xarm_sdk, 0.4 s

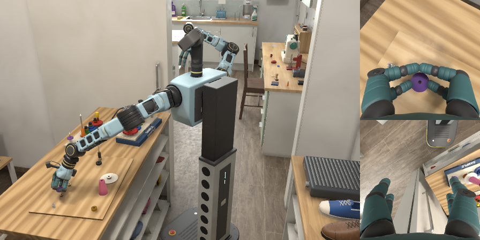R 392 -329 397, 0 0 -100, 0 100 0, 112, tips 19 -66 131, 19 66 131, -19 66 131, -19 -66 131. L 256 763 53, 26 46 -85, 88 -48 0, 0, tips 19 5 109, 19 -8 109, -19 -21 109, -19 21 109. Base. Camera -975 1264 979, 61 -67 -43, -74 -67 -1
right.set_servo_cartesian([392.0, -329.1, 396.7, -179.9, -0.1, -180.0])
right.set_gripper_position(850)
right.move_thumb(18.6, -65.9, 131.1)
right.move_index(18.6, 65.7, 131.2)
right.move_middle(-18.6, 65.7, 131.2)
right.move_ring(-18.6, -65.7, 131.2)
left.set_servo_cartesian([255.6, 763.5, 52.5, 179.7, -32.0, 61.4])
left.set_gripper_position(0)
left.move_thumb(18.6, 5.3, 108.6)
left.move_index(18.6, -7.6, 108.6)
left.move_middle(-18.6, -21.0, 109.1)
left.move_ring(-18.6, 20.7, 109.2)
base.move(0.0, 0.0, 0.0)

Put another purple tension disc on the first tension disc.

right.set_servo_cartesian([392.0, -329.0, 396.7, -180.0, -0.2, -180.0])
left.set_servo_cartesian([267.7, 753.5, 65.0, 179.7, -31.9, 60.1])
left.move_thumb(18.6, 3.8, 107.7)
left.move_index(18.6, -5.6, 106.8)
left.move_middle(-18.6, -17.1, 107.2)
left.move_ring(-18.6, 16.8, 107.2)
